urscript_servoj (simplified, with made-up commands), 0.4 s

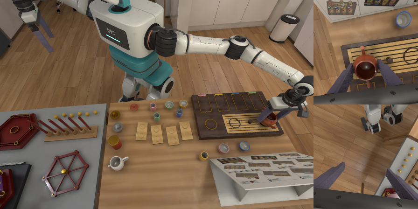R joints 130 73 -97 120 -63 111 -98, 325 -326 300, 0 0 -100, 51 86 0, 128. L joints 100 134 -94 55 -97 89 -38, -103 778 72, 0 0 -100, 65 -76 0, 71. Torso joints 310. Base. Camera 525 590 783, -41 -37 -83, -63 78 -3
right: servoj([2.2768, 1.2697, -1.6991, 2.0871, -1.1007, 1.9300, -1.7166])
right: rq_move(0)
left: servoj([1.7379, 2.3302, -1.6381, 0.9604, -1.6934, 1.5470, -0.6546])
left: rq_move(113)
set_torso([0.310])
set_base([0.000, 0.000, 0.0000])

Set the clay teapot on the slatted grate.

left: servoj([1.7487, 2.3286, -1.6545, 0.9532, -1.6942, 1.5355, -0.6583])
left: rq_move(91)
set_base([0.000, 0.000, -0.0001])
